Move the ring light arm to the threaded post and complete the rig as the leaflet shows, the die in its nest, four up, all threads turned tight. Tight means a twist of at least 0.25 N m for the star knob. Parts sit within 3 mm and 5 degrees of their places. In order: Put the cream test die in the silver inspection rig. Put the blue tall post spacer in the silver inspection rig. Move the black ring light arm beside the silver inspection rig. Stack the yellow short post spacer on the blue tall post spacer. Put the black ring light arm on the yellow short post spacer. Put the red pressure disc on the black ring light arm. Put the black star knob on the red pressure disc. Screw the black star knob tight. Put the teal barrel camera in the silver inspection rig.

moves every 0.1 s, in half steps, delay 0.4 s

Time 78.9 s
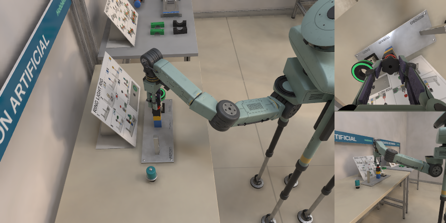C548 R475736480500600500449500414041e544706429

hold
hold
R500500500500476500500
R500500500500432500500
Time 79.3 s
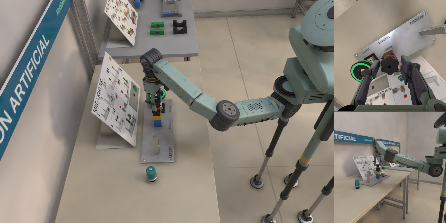C548 R475736480500600500450500414054e544706429

R500500500500398500500
R500500500500386500500
R500502500502386499500
R500500500502384499500
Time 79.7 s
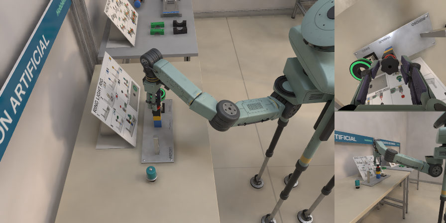C548 R475736480500600500469500405054e544705429

R500500500500384500500e512478500
R500500500500386500500
R500500500500384500500
R500498500500384500500
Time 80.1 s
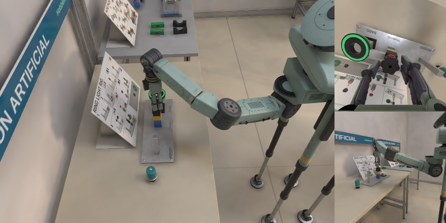C548 R475736480500600500548500413054e545702429

R500500500500382500500
R500500500501384502500
R502500499502386499500
R500498500502384499500
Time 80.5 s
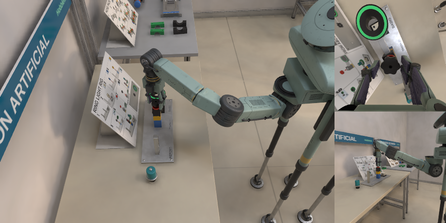C548 R475736480500600500597500475054e547698430

R500500500500386500500e503496501
R500500500500384500500
R500500500500384500500
R500498500500386500500e499502498
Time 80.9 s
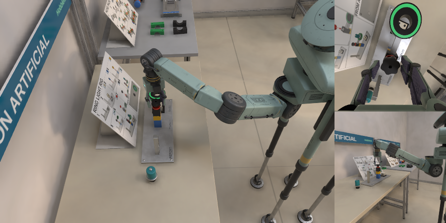C548 R475736480500600501584500554054e549694430

R500500500500386500500
R499502498502386499500e499504498
R500500500500386500500e499506498
R501500502500384500500
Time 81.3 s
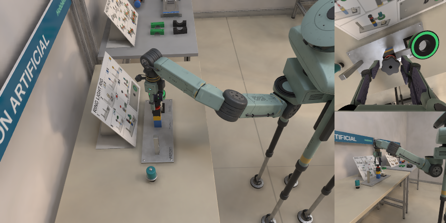C548 R475736480500600500507500600054e549693431

R501500502500384500500e499502498
R500500500502386499500
R500500500502384499500e503498501
R499500498500382500500e497506499
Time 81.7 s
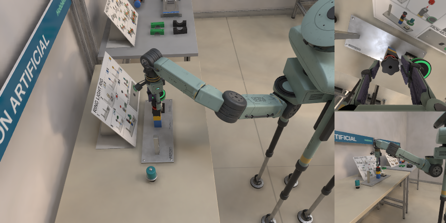C548 R475736480500600500439500579054e549694430

R500500500500384500500
R500500500502386499500
R500500500500410500500
R500500500500452500500
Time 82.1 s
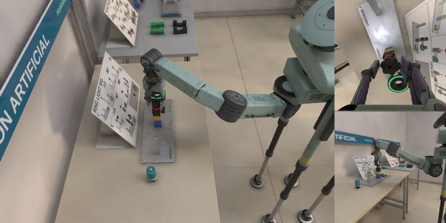C548 R475736480499600500400499509054e549694430

R500500500500486500500
hold
R500498500500500500460
R501500502500502500460
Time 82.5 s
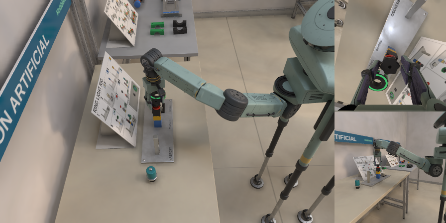C548 R475736480499600500413500451054e550692431

R501500502500502500460
R500500500500500500460
R499500498500500500490
R499500498500500500490
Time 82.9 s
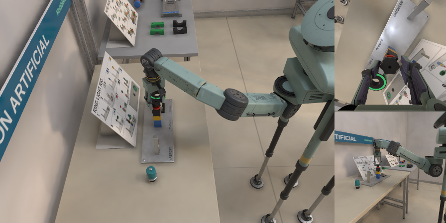C548 R475736480499600500413500450047e550692431

R499500498500500500490
hold
R499500498500524500500
R499500498500568500500
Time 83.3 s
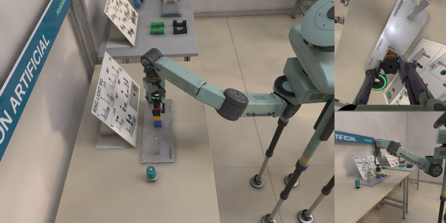C548 R476736480500600500413500450042e550692431

R499500498500602500500
R499500498500616500500
R497500499498618501500
R497500499498616501500
